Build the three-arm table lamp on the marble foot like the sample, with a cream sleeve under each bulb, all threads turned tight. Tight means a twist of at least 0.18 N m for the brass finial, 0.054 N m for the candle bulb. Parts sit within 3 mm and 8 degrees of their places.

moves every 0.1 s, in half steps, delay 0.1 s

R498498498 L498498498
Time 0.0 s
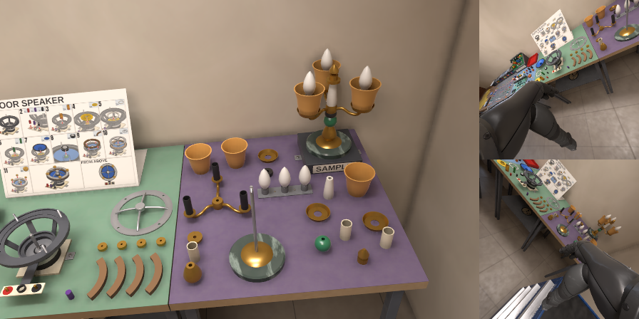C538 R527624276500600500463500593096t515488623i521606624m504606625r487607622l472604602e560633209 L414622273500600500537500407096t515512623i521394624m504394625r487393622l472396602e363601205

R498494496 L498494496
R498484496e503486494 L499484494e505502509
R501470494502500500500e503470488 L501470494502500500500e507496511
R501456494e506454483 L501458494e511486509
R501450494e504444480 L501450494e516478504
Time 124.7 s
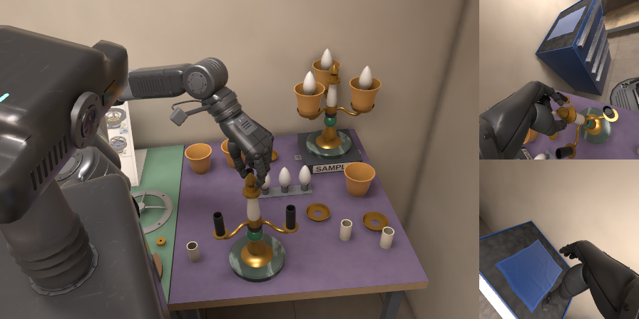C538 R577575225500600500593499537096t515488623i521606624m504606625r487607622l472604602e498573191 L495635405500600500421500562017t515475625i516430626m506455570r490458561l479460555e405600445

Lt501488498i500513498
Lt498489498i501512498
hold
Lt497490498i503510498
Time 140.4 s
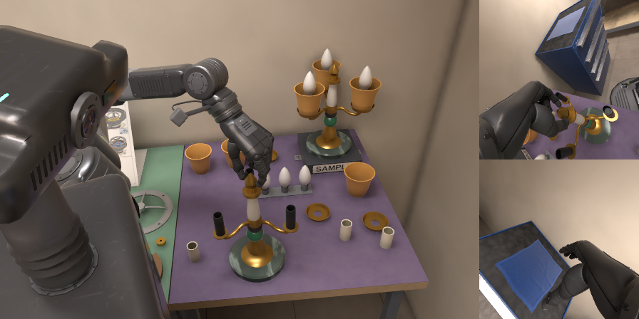C538 R577575225500600500593499537096t515488623i521606624m504606625r487607622l472604602e498573191 L495635405500600500422500562013t516472624i515434625m506455570r490458561l479460555e405600445

Lt498490498
Lt497490498i503510498
Lt496489497i504511497
Lt495488497i504511497
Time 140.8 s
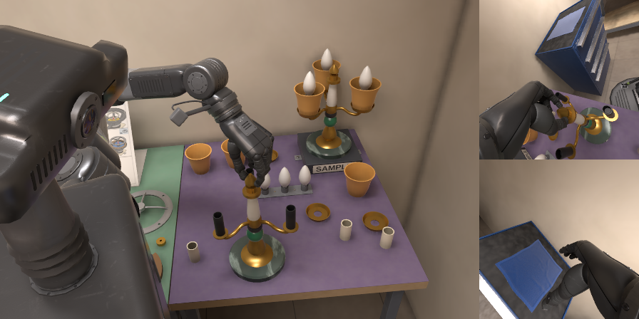C538 R577575225500600500593499537096t515488623i521606624m504606625r487607622l472604602e498573191 L495635405500600500422500562011t514471625i518435625m506455570r490458561l479460555e405600445

Lt495487498i504512497
Lt496486498i504512497
Lt497485498i504513497
Lt499485498i502513497
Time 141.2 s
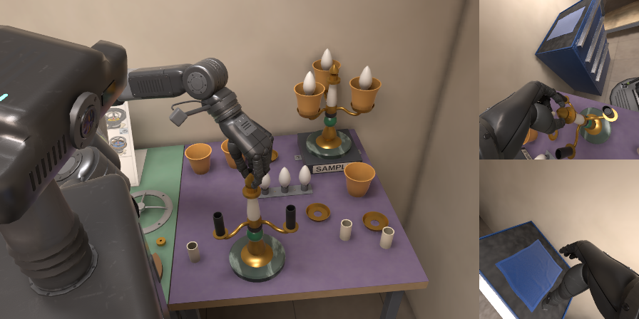C538 R577575225500600500593499537096t515488623i521606624m504606625r487607622l472604602e498573191 L495635405500600500422500562007t506468625i525439625m506455570r490458561l479460555e405600445

hold
Lt496499500i503500500
Lt495501500i505497500
Lt497503500i503496500
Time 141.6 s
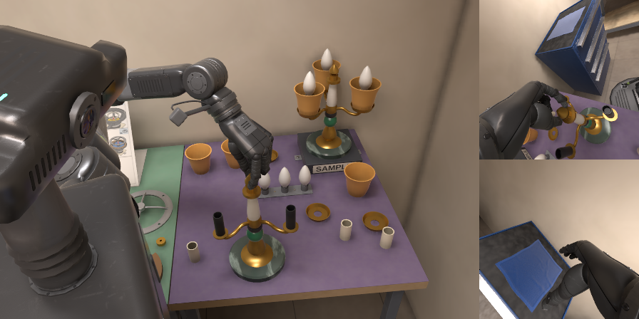C538 R577575225500600500593499537096t515488623i521606624m504606625r487607622l472604602e498573191 L495635405500600500422500562004t500467625i531440625m506455570r490458561l479460555e405600445

Lt503506500i496493500
Lt511508500i488492500
Lt516507500i484493500
Lt513503499i488498500
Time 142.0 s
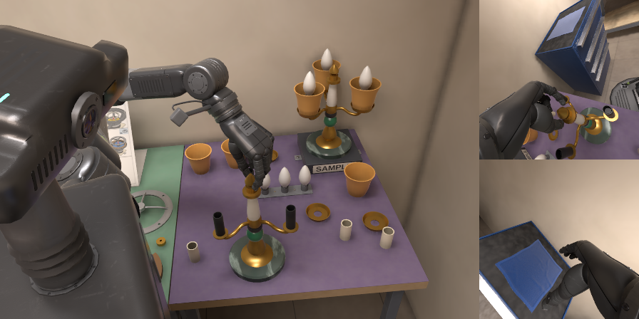C538 R577575225500600500593499537096t515488623i521606624m504606625r487607622l472604602e498573191 L495635405500600500422500562016t509474625i521431626m506455570r490458561l479460555e405600445

Lt508497498i495504499
Lt503491498i500510498
Lt501488498i501513498
Lt498489498i501511498
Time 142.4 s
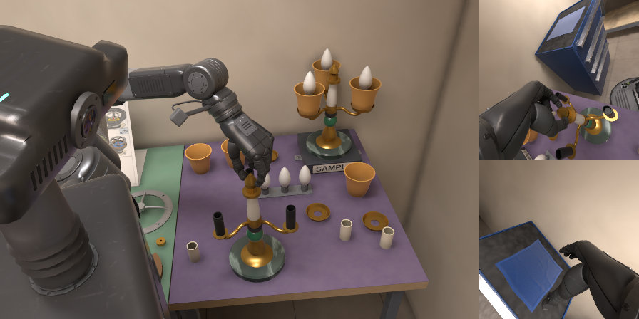C538 R577575225500600500593499537096t515488623i521606624m504606625r487607622l472604602e498573191 L495635405500600500422500562011t517471624i515435625m506455570r490458561l479460555e405600445

Lt497490498i502510498
Lt496489498i503510497
Lt496489498i505511497
Lt495488498i505511497
Lt496486498i505512497
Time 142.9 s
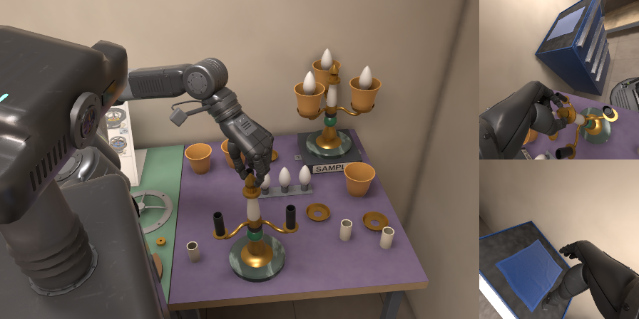C538 R577575225500600500593499537096t515488623i521606624m504606625r487607622l472604602e498573191 L495635405500600500422500562010t512471625i519436625m506455570r490458561l479460555e405600445

Lt497486498i503513497
Lt499485498i502513497
Lt500486498i500512497
Lt496497500i503501500
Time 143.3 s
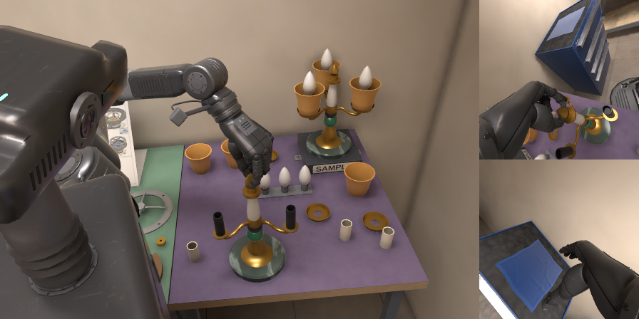C538 R577575225500600500593499537096t515488623i521606624m504606625r487607622l472604602e498573191 L495635405500600500422500562004t504467625i527440625m506455570r490458561l479460555e405600445

Lt495500500i504498500
Lt496502500i504497500
Lt501505500i499495500
Lt509508500i492492500
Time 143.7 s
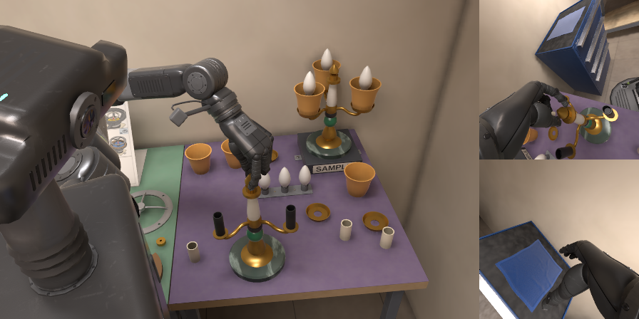C538 R577575225500600500593499537096t515488623i521606624m504606625r487607622l472604602e498573191 L495635405500600500422500562005t498467625i532439625m506455570r490458561l479460555e405600445

Lt515508500i485492500
Lt515506499i486495500
Lt510500499i492501500
Lt505493499i498508499
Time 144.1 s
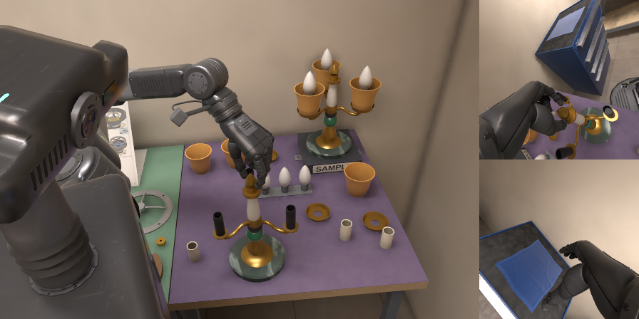C538 R577575225500600500593499537096t515488623i521606624m504606625r487607622l472604602e498573191 L495635405500600500422500562017t514475625i516430626m506455570r490458561l479460555e405600445

Lt501488498i501513498
Lt498488498i501512498
hold
Lt497490497i503510497
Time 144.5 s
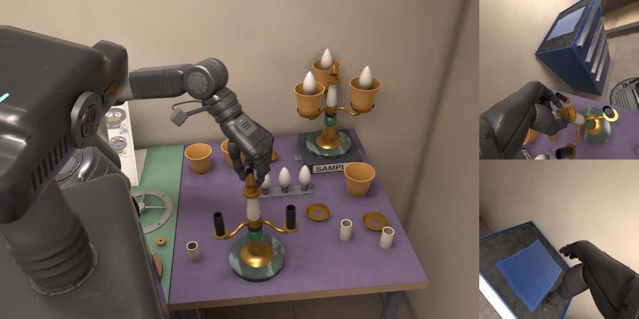C538 R577575225500600500593499537096t515488623i521606624m504606625r487607622l472604602e498573191 L495635405500600500422500562011t516471625i515435626m506455570r490458561l479460555e405600445

Lt496489497i504511496
Lt495488497i505511496
Lt495487498i505512497
L502500502t496486498i505512497
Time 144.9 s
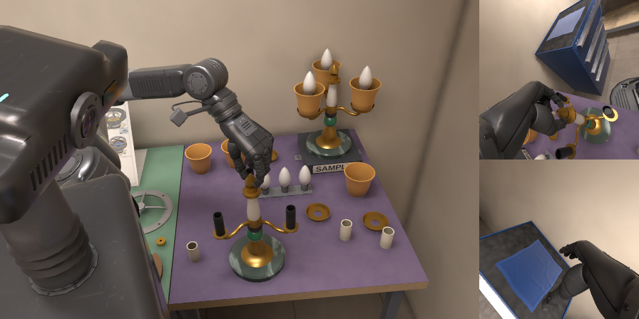C538 R577575225500600500593499537096t515488623i521606624m504606625r487607622l472604602e498573191 L495635405500600500422500562009t510470624i521436625m506455570r490458561l479460555e405600445

Lt497485498i503513497
hold
Lt496497500i503502500
Lt496499500i504500500
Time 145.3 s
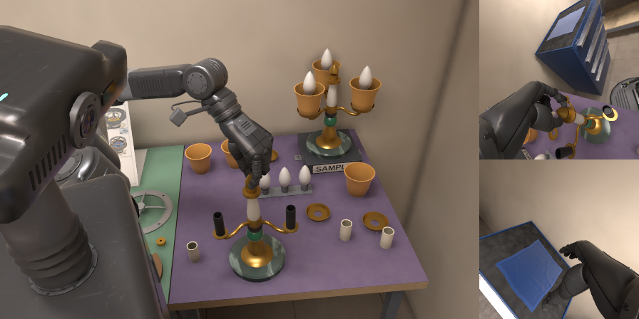C538 R577575225500600500593499537096t515488623i521606624m504606625r487607622l472604602e498573191 L495635405500600500422500562004t502466625i528440625m506455570r490458561l479460555e405600445

Lt495501500i505498500
Lt498503500i501496500
Lt505507500i494493500
Lt513508500i487492500
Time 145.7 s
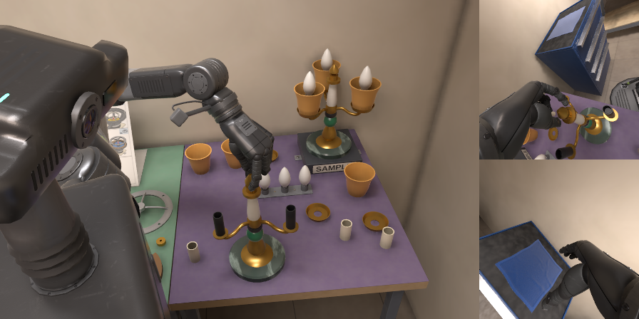C538 R577575225500600500593499537096t515488623i521606624m504606625r487607622l472604602e498573191 L495635405500600500422500562009t500469625i530436625m506455570r490458561l479460555e405600445

Lt517507500i485494500
Lt512502499i489499500
Lt506495499i495505500
Lt502489498i500511498
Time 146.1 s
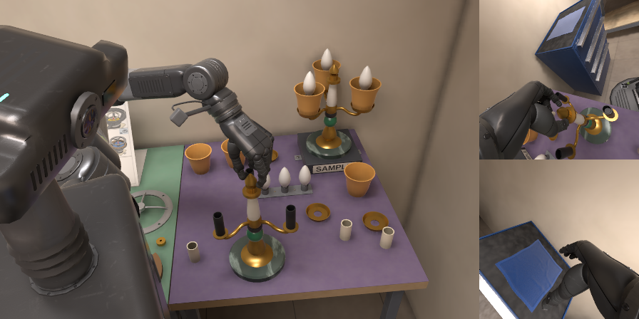C538 R577575225500600500593499537096t515488623i521606624m504606625r487607622l472604602e498573191 L495635405500600500422500562015t516473624i515432625m506455570r490458561l479460555e405600445

Lt501488498i502513498
Lt498490498
Lt497490498
Lt496489498i503511497
Lt496488498i505511497
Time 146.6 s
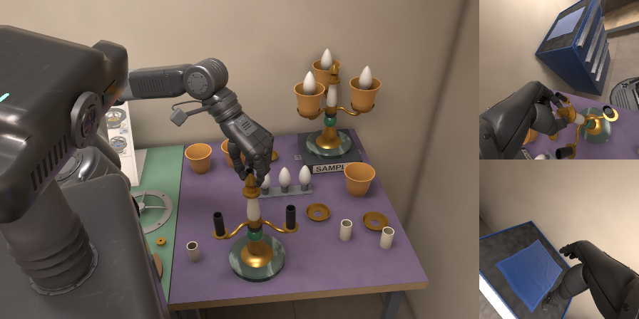C538 R577575225500600500593499537096t515488623i521606624m504606625r487607622l472604602e498573191 L495635405500600500422500562011t515471625i515435626m506455570r490458561l479460555e405600445

Lt495487497i506512496
Lt496486497i505512496
Lt497485498i503513497
Li502513497
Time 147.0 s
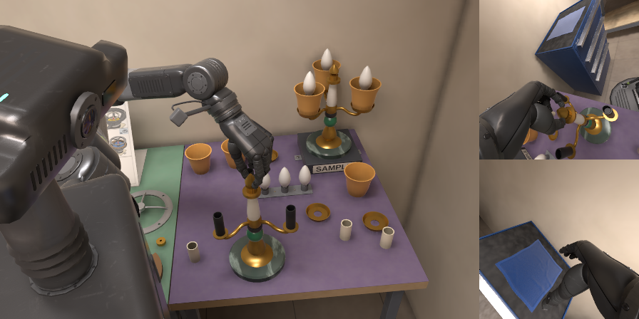C538 R577575225500600500593499537096t515488623i521606624m504606625r487607622l472604602e498573191 L495635405500600500422500562008t507469625i524438625m506455570r490458561l479460555e405600445

Lt501486498
Lt496498500i503501500
Lt495501500i504497500
Lt496502500i503496500
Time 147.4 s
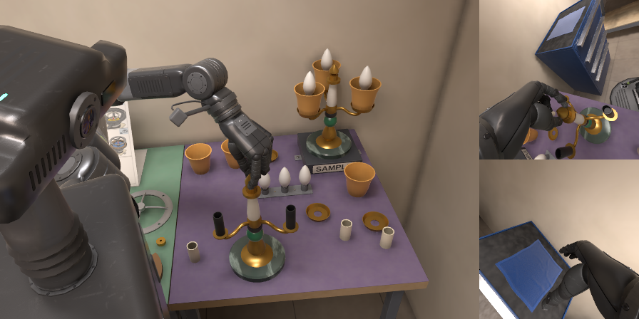C538 R577575225500600500593499537096t515488623i521606624m504606625r487607622l472604602e498573191 L495635405500600500422500562003t501466625i530441625m506455570r490458561l479460555e405600445

Lt502505500i498494500
Lt510508500i490492500
Lt516508500i485493500
Lt515504499i487497500
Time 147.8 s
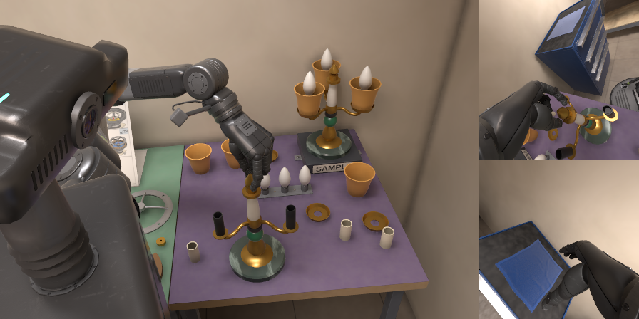C538 R577575225500600500593499537096t515488623i521606624m504606625r487607622l472604602e498573191 L495636405500600500422500562013t505472625i525433625m506455570r490458561l479460555e405600445

Lt509498499i493503500
Lt503492498i498509498
Lt501488498i501512498
Lt498489498i502511498
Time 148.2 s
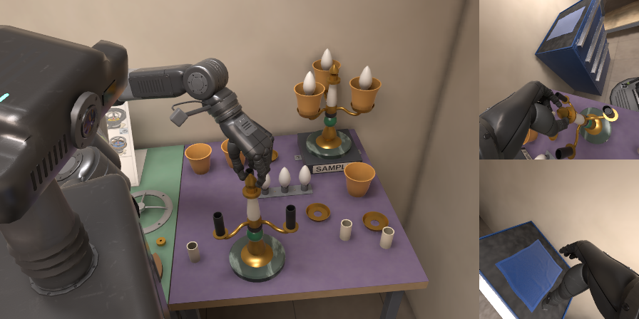C538 R577575225500600500593499537096t515488623i521606624m504606625r487607622l472604602e498573191 L495636405500600500422500562012t517472624i515434625m506455570r490458561l479460555e405600445

Lt497490498
Lt496490497i503511497
Lt496489498i504511497
Lt496488498i505511497
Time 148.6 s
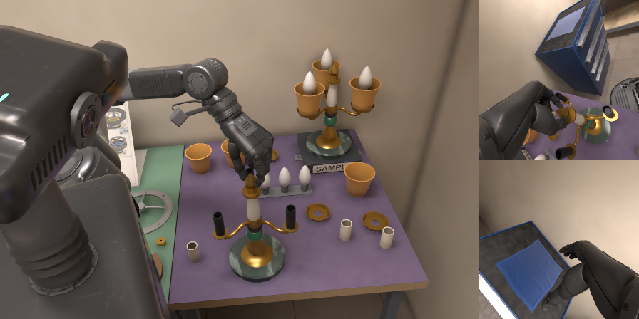C538 R577575225500600500593499537096t515488623i521606624m504606625r487607622l472604602e498573191 L495635405500600500422500562011t514471624i517435626m506455570r490458561l479460555e405600445

Lt496487498i505512497
Lt497486498i504512497
Lt498485498i502513497
Lt500486498
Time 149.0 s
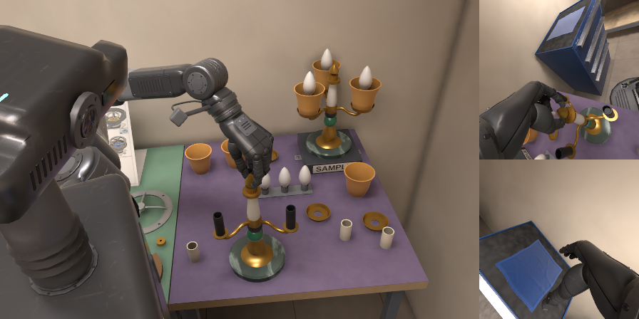C538 R577575225500600500593499537096t515488623i521606624m504606625r487607622l472604602e498573191 L495635405500600500422500562007t506468625i526438626m506455570r490458561l479460555e405600445

Lt496497500i503502500
Lt495500500i504499500
Lt495501500i504498500
Lt500504499i501495499
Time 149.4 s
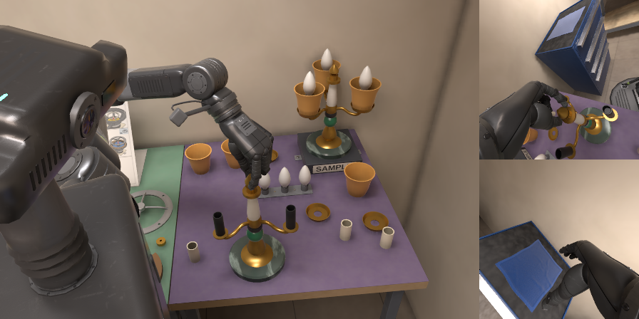C538 R577575225500600500593499537096t515488623i521606624m504606625r487607622l472604602e498573191 L495635405500600500422500562004t499467625i531440626m506455570r490458561l479460555e405600445

Lt507507500i493493500
Lt514508500i486492500
Lt516506500i485495500
Lt511501499i491500499
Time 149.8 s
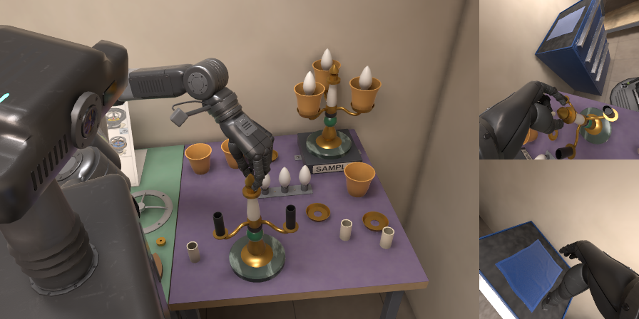C538 R577575225500600500593499537096t515488623i521606624m504606625r487607622l472604602e498573191 L495635405500600500422500562015t509474625i521431626m506455570r490458561l479460555e405600445

Lt505494498i497506499
Lt501489498i500511499
Lt500488498i501512498
Lt498490498
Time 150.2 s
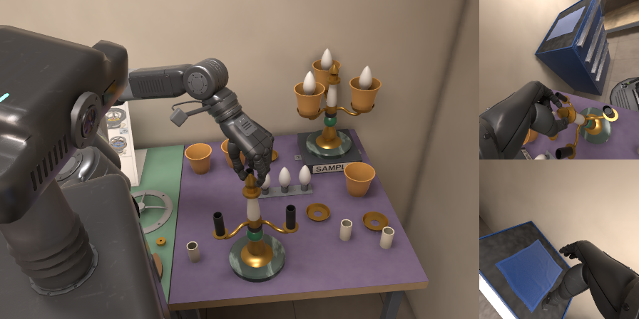C538 R577575225500600500593499537096t515488623i521606624m504606625r487607622l472604602e498573191 L495635405500600500422500562011t516471624i515435625m506455570r490458561l479460555e405600445

Lt497490498i503510497
Lt496489497i504511497
Lt495488498i505511497
Lt495487498i505512497
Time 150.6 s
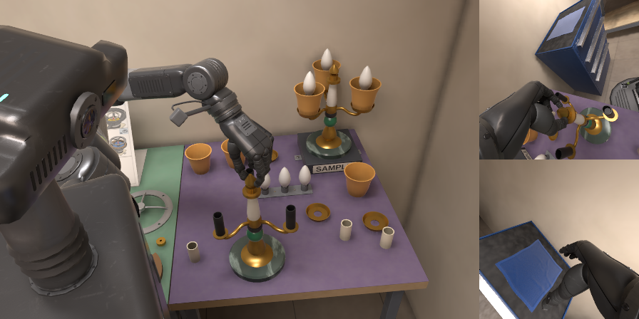C538 R577575225500600500593499537096t515488623i521606624m504606625r487607622l472604602e498573191 L495635405500600500422500562011t513471624i518435625m506455570r490458561l479460555e405600445

Lt496486498i505512497
L502502502t497485498i503513497
Li501513497
Lt500486498
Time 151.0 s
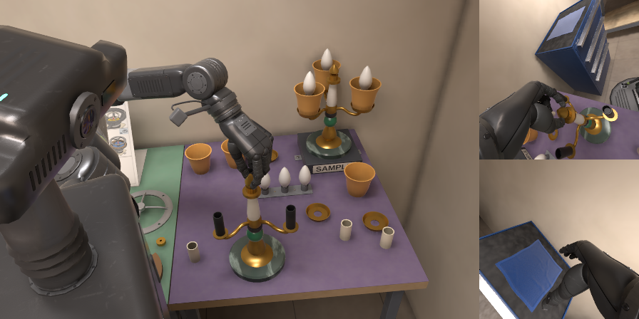C538 R577575225501600500593499537096t515488623i521606624m504606625r487607622l472604602e498573191 L495635405500600500422500562006t506468625i527439625m506455570r490458561l479460555e405600445

Lt494498499i503500500
Lt493500499i505498500
Lt496502499i503496500
Lt504506500i497493500
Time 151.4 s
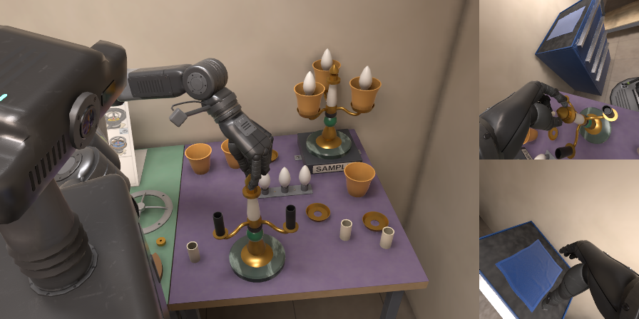C538 R577575225500600500593499537096t515488623i521606624m504606625r487607622l472604602e498573191 L495636405500600500422500562004t499467624i531439625m506455570r490458561l479460555e405600445

Lt512508500i489492500
Lt516507500i485493500
Lt513503500i488498500
Lt507497499i494504499
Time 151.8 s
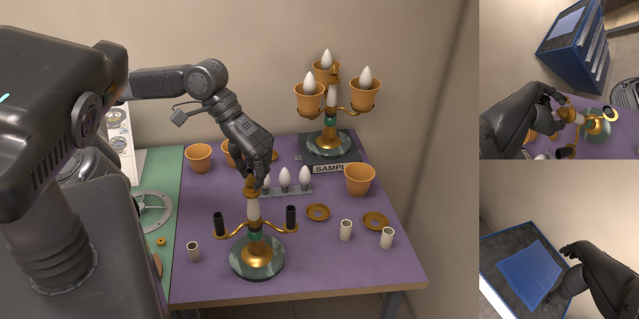C538 R577575225500600500593499537096t515488623i521606624m504606625r487607622l472604602e498573191 L495636405500600500422500562017t513474625i519430626m506455570r490458561l479460555e405600445

Lt502490498i499510498
Lt501487498i501513498
Lt498489498
Lt497490498i502511498
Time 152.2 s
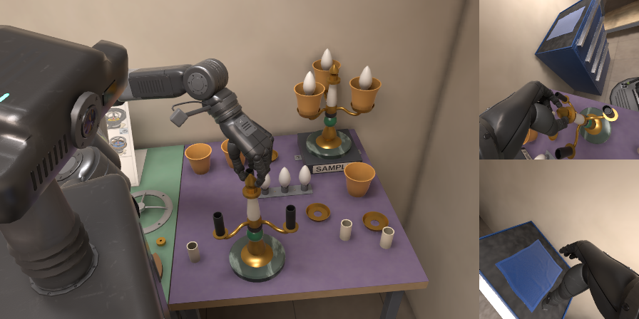C538 R577575225500600500593499537096t515488623i521606624m504606625r487607622l472604602e498573191 L495636405500600500422500562011t516471624i515435625m506455570r490458561l479460555e405600445

Lt496490498i503511497
Lt496489498i505511497
Lt494488498i505512497
Lt494486498i505512497
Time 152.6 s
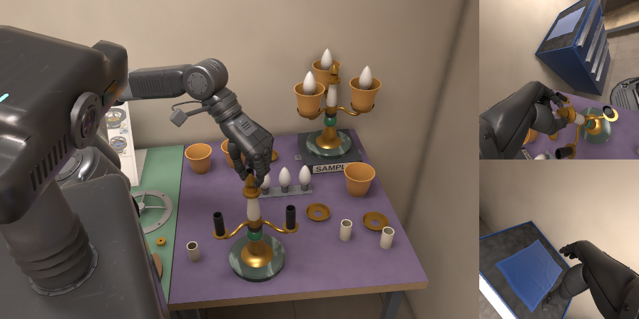C538 R577575225500600500593499537096t515488623i521606624m504606625r487607622l472604602e498573191 L495636405500600500422500562010t513471625i520436626m506455570r490458561l479460555e405600445

Lt495485498i504513497
Lt496485498i502513497
Lt498485497i501513497
Lt499489498i500509498
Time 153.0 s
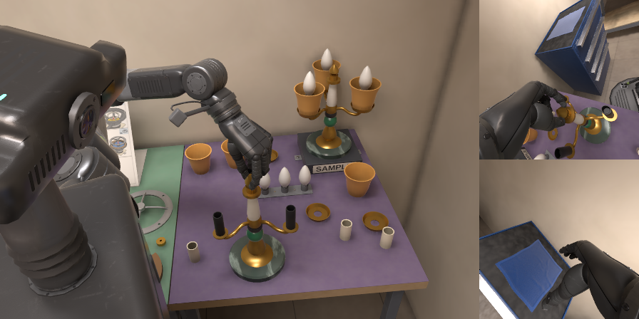C538 R576575225501600500593499537096t515488623i521606624m504606625r487607622l472604602e498573191 L494636405500600500422500562005t506468626i527441625m506455570r490458561l479460555e405600445

Lt496495498i502502499
Lt492499499i504496500
Lt492500499i503495500
Lt500504499i499493500
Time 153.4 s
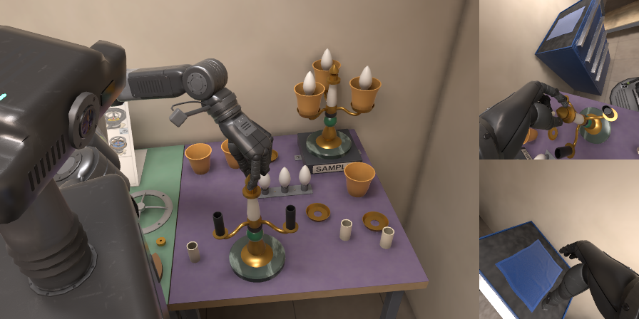C538 R577575225500600500593500537096t515488623i521606624m504606625r487607622l472604602e498573191 L495636405500600500422500562005t499467625i532439625m506455570r490458561l479460555e405600445

Lt508507499i491492500
Lt514508499i486493500
Lt501500500i499500500
Lt500500501i500501500m500500501r500500501
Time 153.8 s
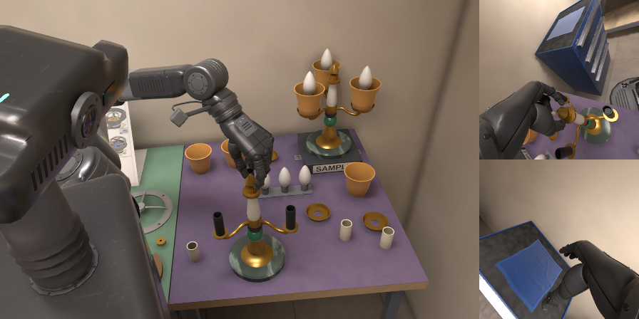C538 R577575225500600500593499537096t515488623i521606624m504606625r487607622l472604602e498573191 L495636405500600500422500562015t509474625i521431625m506455570r490458561l479460555e405600445

Lt506502500i495499500m500501504r500502504l500500502
Lm500501504
Li494498500m500501503r500501503
Lt502503500i498497501m500500502
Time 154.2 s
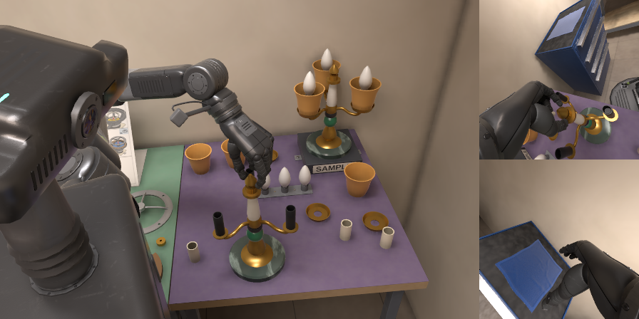C538 R577575225500600500593499537096t515488623i521606624m504606625r487607622l472604602e498573191 L495636405500600500422500562017t515475625i517431625m506456574r490460565l479460557e405600445

Lt500509501i500489502m499499510
Lt500518502i503480502m498487534l500501501
Lt500528500i504477500m498460547
Lt501524499i506475497m501446538
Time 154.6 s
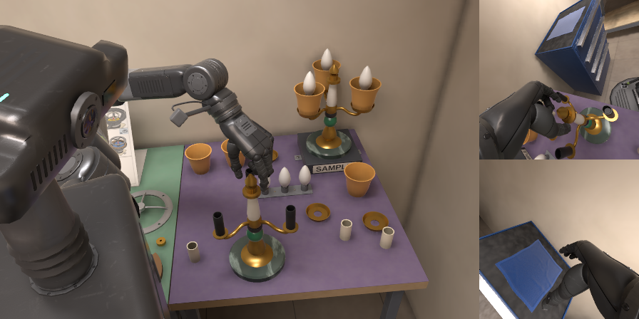C538 R577575225500600500593499537096t515488623i521606624m504606625r487607622l472604602e498573191 L495636405500600500422500562052t515494627i519410628m505443609r490460566l479460558e405600445

Lt501517497i505484497m501458516l500500501
Lt500509498m502479502
Lm501487499
hold
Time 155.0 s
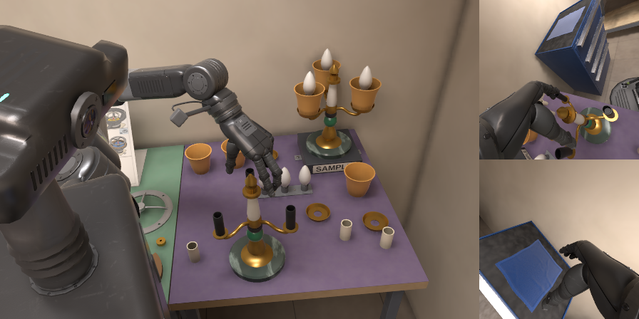C538 R577575225500600500593499537096t515488623i521606624m504606625r487607622l472604602e498573191 L495636405500600500422500562096t515511623i523396625m506399626r490460566l478461559e405600445

Lt501499500i498498499m498505500
Lt502494502i498499500m498505501
Lt502490502i499504501m498505500
Lt501490502m499505500
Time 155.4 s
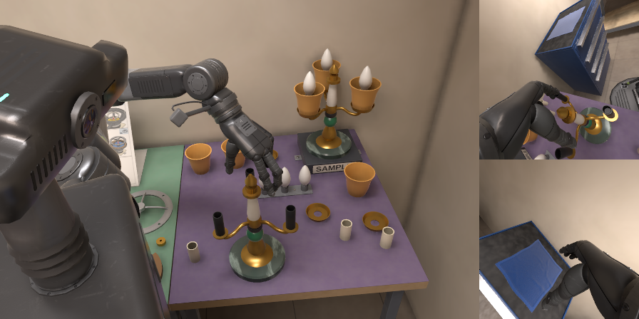C538 R577575225500600500593499537096t515488623i521606624m504606625r487607622l472604602e498573191 L495636405500600500422500562093t517506625i522397625m504401626r490460566l478460559e405600445

Lt501493501i501505501
Lt501491501i500505501m499505500
Lt501492501i500505501m500505500
Lt501493500i500505501
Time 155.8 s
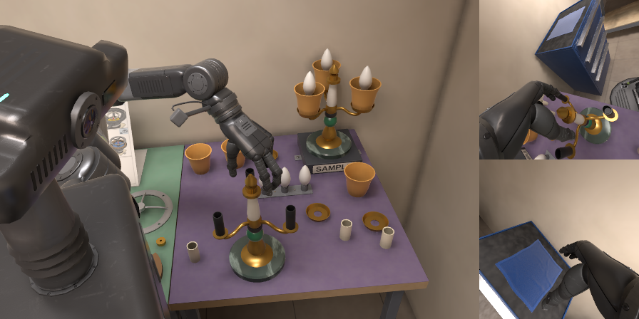C538 R577575225500600500593499537096t515488623i521606624m504606625r487607622l472604602e498573191 L495636405500600500422500562075t518495626i522404627m503407626r490460566l478460559e405600445

Lt501495500i500505501m500504500
Lt500496500i500505501m500504500
Lt500496500i500505501m500504500
Lt500496500i500505501m500504500
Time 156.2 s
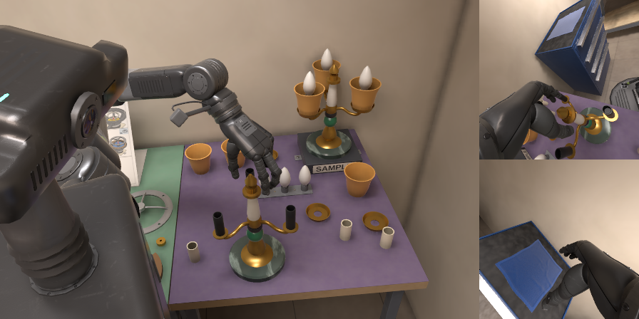C538 R577575225500600500593499537096t515488623i521606624m504606625r487607622l472604602e498573191 L495636405500600500422500562063t519489626i522410628m504412626r490460566l478460559e405600445

Li499505501m500504500
Lt501497500m500504500
Lt496507498i502491497m503504500
L498498500498498500500t496502498i502495496m503509499
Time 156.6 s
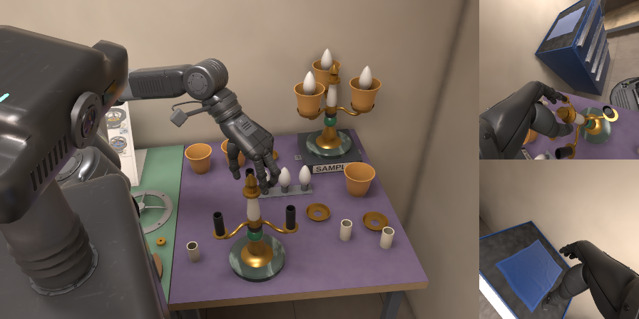C538 R577575225500600500593499537096t515488623i521606624m504606625r487607622l472604602e498573191 L495636405500600500422500562058t518487626i522413628m504417626r490460566l478460559e405600445

L496496500t497497498i502498497m502512499
Lt499490500i501506499m500512500
Lt500488500i500511500m500512500
L502500502t500489500i500512500m500511500
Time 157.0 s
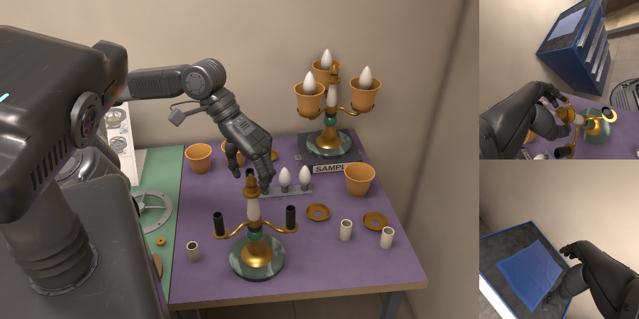C538 R577575225500600500593499537096t515488623i521606624m504606625r487607622l472604602e498573191 L494635405500600499421501562043t515481625i524415625m506432625r490460566l478460559e404601444

Lt500490500i500512500m500505500
Lt500490500i500512500m500499500
Lt500492500i500512500
Lt500499500i500512500m500499499
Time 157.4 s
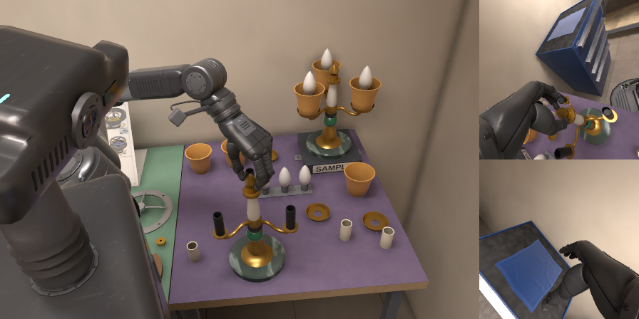C538 R577575225500600500593499537096t515488623i521606624m504606625r487607622l472604602e498573191 L494635405500600500421500562024t515471625i524431626m506433626r490460566l478460559e404601444

Lt500495498i500501499m500506498
Lt501483494i499504498m499513496r500500498l501500498
Lt503473489i498508496m499517493r500500497
Lt502475490l501500497
